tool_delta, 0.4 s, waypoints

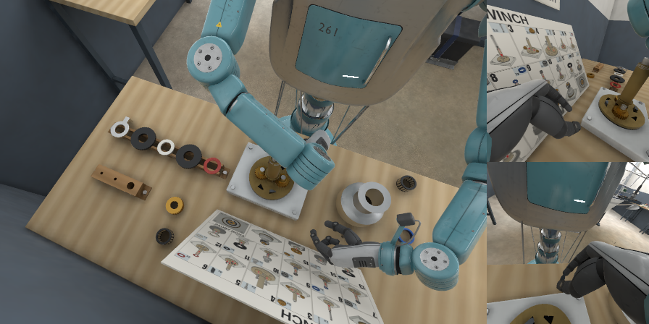R 133 622 282, -28 92 27, 82 8 57, 5, tips 15 33 124, 15 62 125, 7 44 71. L 170 629 62, -35 70 63, 87 -2 50, 14, tips 15 -26 124, 15 -67 126, 7 -44 74. Base. Camera 725, -3 93 36, 100 4 0

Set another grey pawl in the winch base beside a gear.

R471460449483506558495t500502500i501497499m500500500 L500500500500500500501t500500500i500500500m500500500 B500500500
